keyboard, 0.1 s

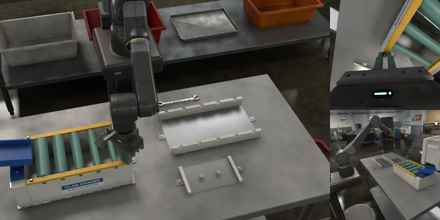R -103 1036 830, 0 100 1, -76 -1 64, 12. Base. Camera 1167, 1 70 71, 100 -2 0

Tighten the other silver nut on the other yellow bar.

> e1 x12
